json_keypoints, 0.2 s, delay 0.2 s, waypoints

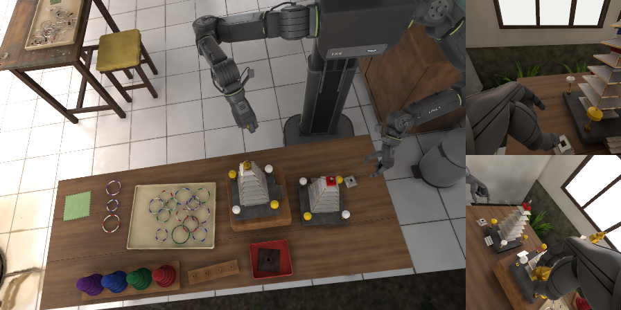R 372 -373 1172, 0 0 -100, 89 45 0, 18, tips 12 24 104, 19 54 105, 5 55 105, -9 36 47, -18 35 43. L 455 55 929, 17 -62 -77, -97 -26 0, 28, tips 12 -11 104, 12 -67 105, 5 -36 62, -9 -34 55, -18 -32 50. Base. Camera 892 -304 2073, -41 -13 -90, -1 99 -14
{"right": {"points": [372.3, -373.1, 1292.0, 355.0, -381.3, 1172.1, 388.9, -364.3, 1172.0], "thumb": [11.5, 24.0, 103.7], "index": [19.4, 53.8, 104.7], "middle": [5.1, 55.2, 104.8], "ring": [-8.9, 36.1, 46.6], "little": [-18.3, 35.0, 42.7]}, "left": {"points": [435.2, 129.7, 1021.4, 431.8, 49.0, 929.4, 478.5, 61.7, 929.3], "thumb": [12.1, -10.8, 104.2], "index": [12.3, -67.3, 105.5], "middle": [5.2, -36.3, 62.1], "ring": [-8.7, -33.9, 55.1], "little": [-18.1, -32.3, 49.6]}, "base": [0.0, 0.0, 0.000]}

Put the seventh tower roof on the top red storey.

{"right": {"points": [372.2, -373.2, 1292.0, 362.0, -378.7, 1172.0, 382.3, -368.4, 1172.0], "thumb": [13.0, 35.1, 101.0], "index": [19.2, 50.1, 103.7], "middle": [5.0, 49.2, 102.3], "ring": [-9.1, 36.3, 46.3], "little": [-17.8, 34.5, 43.1]}, "left": {"points": [426.2, 123.4, 955.5, 425.2, 42.6, 863.5, 472.1, 57.1, 863.4], "thumb": [12.1, -10.7, 104.2], "index": [12.4, -67.4, 105.5], "middle": [5.2, -37.0, 62.0], "ring": [-8.8, -33.9, 54.5], "little": [-17.3, -32.5, 49.2]}, "base": [-0.3, 0.5, 0.000]}
